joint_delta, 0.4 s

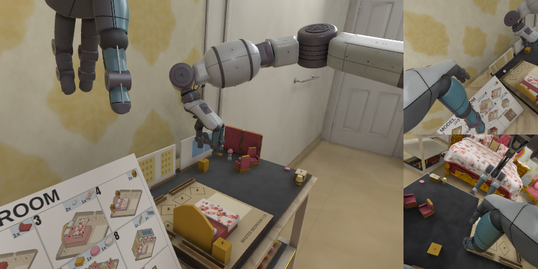R joints 130 12 -113 74 -54 97 50, 721 7 953, 13 -9 -99, -98 -13 -12, 26, tips 21 26 153, 22 89 155, 8 55 93. L joints 90 108 -32 132 98 -74 33, 464 452 1228, 0 0 -100, -100 0 0, 119, tips 22 14 152, 30 -130 154, 6 -130 154. Torso joints 423. Base. Camera 130 564 1287, 70 -63 -34, -65 -76 5

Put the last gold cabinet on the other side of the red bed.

R475488475426392533279499t500500500i500500500m500500500 L500500500499500500500500 B500500500
